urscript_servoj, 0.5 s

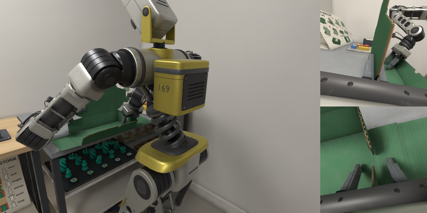R joints 88 28 -125 128 -144 76 119, 365 -102 826, 49 -2 -87, -4 -100 0, 60. L joints 34 33 -40 66 -36 77 -104, 474 101 924, -4 -99 11, -100 3 -6, 2. Torso joints 411. Base. Camera -428 494 1217, 65 -71 -29, -73 -68 3
servoj([1.5286, 0.4868, -2.1802, 2.2339, -2.5203, 1.3327, 2.0770]) # right
rq_move(116) # right
servoj([0.5962, 0.5677, -0.6986, 1.1452, -0.6290, 1.3522, -1.8131]) # left
rq_move(249) # left
set_torso([0.411])
set_base([0.000, 0.000, 0.0000])

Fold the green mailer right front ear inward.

servoj([1.5453, 0.4905, -2.1905, 2.1176, -2.4998, 1.2242, 2.0085]) # right
servoj([0.5982, 0.5802, -0.7113, 1.1657, -0.6407, 1.3298, -1.7752]) # left
rq_move(254) # left
set_torso([0.410])
set_base([0.000, 0.000, 0.0002])
